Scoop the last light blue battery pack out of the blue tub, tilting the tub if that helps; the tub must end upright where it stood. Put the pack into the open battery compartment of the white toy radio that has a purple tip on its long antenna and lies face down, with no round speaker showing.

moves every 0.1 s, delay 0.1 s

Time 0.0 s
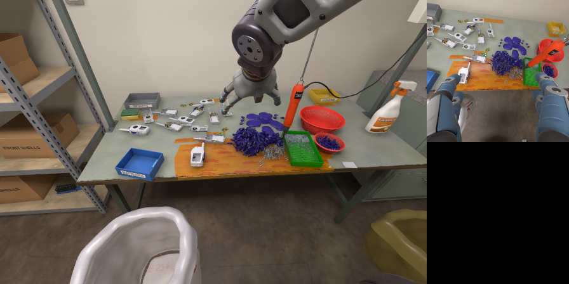C541 R524566367510579560598483505127t518426647i518574647m482574647r482426647e543470251

hold
R493503503499500501500
R483508507498500503500
R470514512496501505500
R460519514495501506500
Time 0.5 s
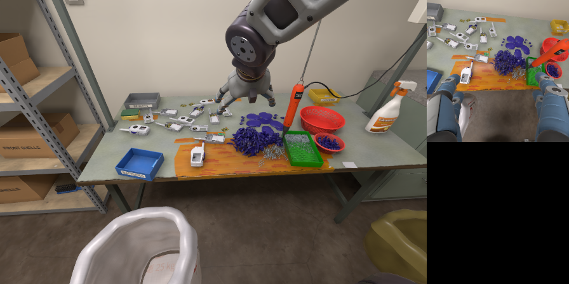C541 R520568369508581559599486505127t518426647i518574647m482574647r482426647e542470254

R452523516494501507500
R450524516493502508500
R449525515493502508500
R450526514494502507500
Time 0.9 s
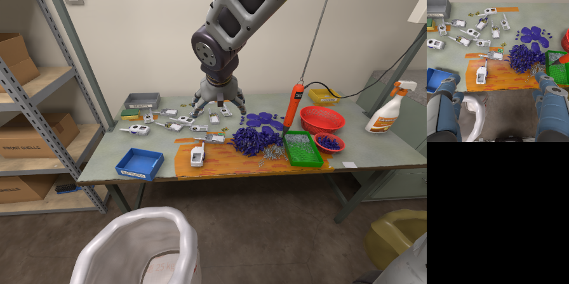C541 R501577376502586551600496503127t518426647i518574647m482574647r482426647e535472269

R450527513494502507500
R450528512494503507500
R449528510494503507500
R449528508494503507500
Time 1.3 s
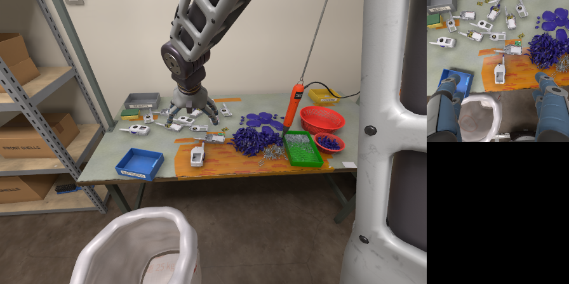C541 R480589381496590543600505499127t518426647i518574647m482574647r482426647e524478284

R450528507494503507500
R450529506494503507500
R451530505494503506500
R451531504495504506500
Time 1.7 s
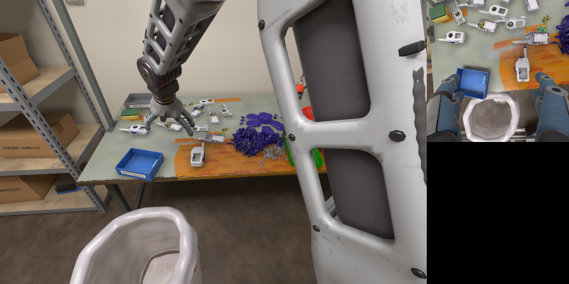C541 R459601383489593536599514493127t518426647i518574647m482574647r482426647e512486296

R451531503495504507500
R451532502495504507500
R452531500494504506500
R453531499495504506500
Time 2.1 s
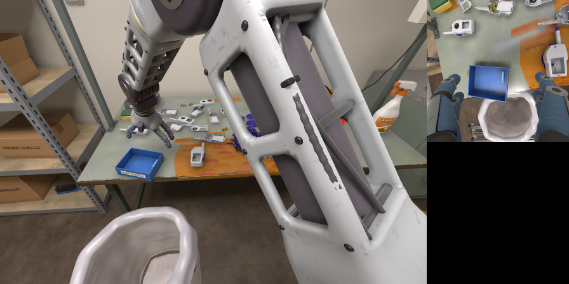C541 R439614384483594529597521486127t518426647i518574647m482574647r482426647e499498305

R461526499496503505500
R472520499497502504500
R483511499498501503500
R492505499
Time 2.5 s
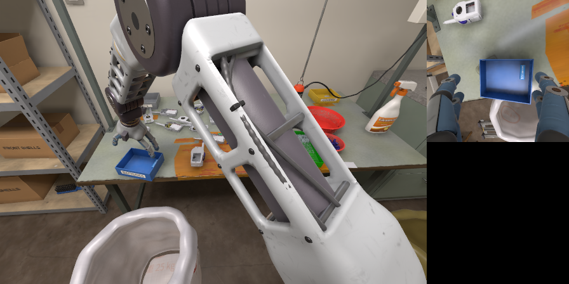C541 R424623384479595525595526480127t518426647i518574647m482574647r482426647e490509310

hold
R500501500
hold
hold
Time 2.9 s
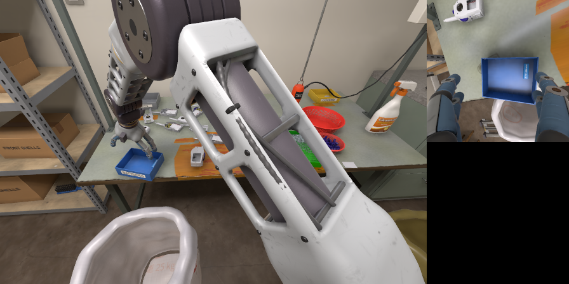C541 R423624384478595524594527480127t518426647i518574647m482574647r482426647e489510311

R500500501499500500500
R499505504496500501500
R499512509492499501500
R498520514488498501500
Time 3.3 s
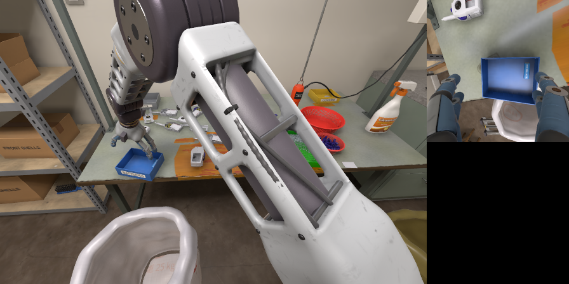C541 R423626384478595521594527479127t518426647i518574647m482574647r482426647e488511312

R498525516486498501500
R501529511490498501500
R503529505
R504525500
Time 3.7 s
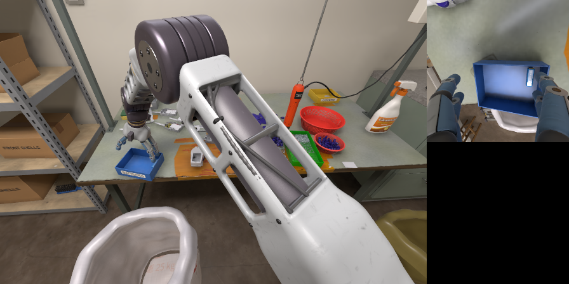C541 R423636389476597505594524478127t518426647i518574647m482574647r482426647e487524322

R505519500500501501500t500502500i500499500m500499500r500501500
R503510499501501503500t500502501i500497501m500497501r500503501
R502505499501500504500t500506502i500490503m500490503r500510503
R501503499501499505500t500511503i500483504m500483504r500516504
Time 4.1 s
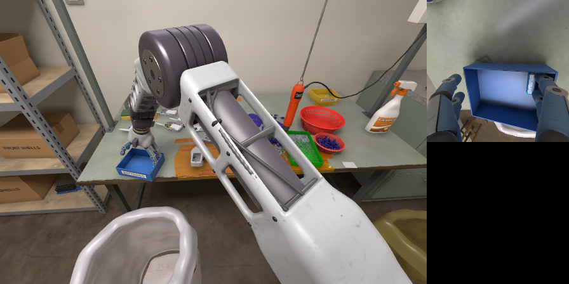C541 R424642389474596506594527478127t518428647i518573647m482573647r482428647e487527324

R501504500501500505500t500509502i500484504m500484504
R500505500502500506500t500509501i500483503m500483503r500514502
R499505499502500506500t500504500i500492501m500492501r500506500
R499504500501500505500t500503500i500494500m500494500r500505500
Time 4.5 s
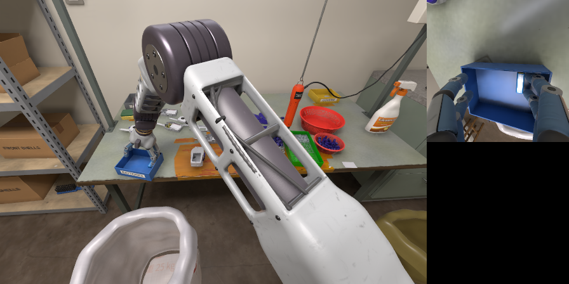C541 R424643389469595507592532478099t518440650i518555651m482555651r482446651e489525324

R500500500501500504500t500502499i500499499m500499499r500501499
R500500501501500503500t500495497i500513496m500513496r500487496
R500499500501500503500t500498497i500511496m500511496r500490496
R499500500t500502498i500506497m500506497r500494497
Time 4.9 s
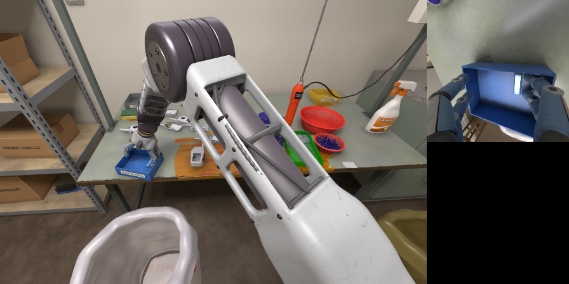C541 R424643389464593509590537479102t518439648i518558649m482557649r482442649e490525324

R500501500500500502500i500500498m500501498
Ri500497499m500497499r500503499
R500501500t500502500i500499500m500499500r500501500
Rt500506500i500494501m500494501r500506501
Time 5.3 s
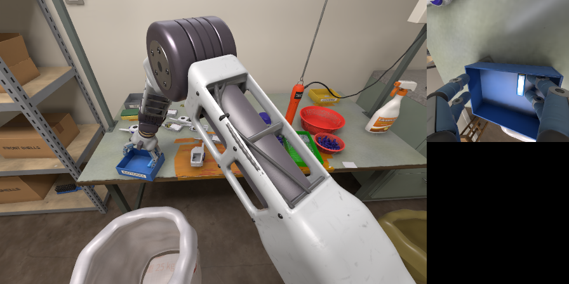C541 R424643389462592509590539479100t518443647i518559647m482558647r482441647e490524324

Rt500510501i500488502m500488502r500512502
Rt500509501i500489502m500489502
R498501500500501500500t500510500i500487501m500487501r500513501
R497502499500501499500t500505500i500494500m500494500r500506500
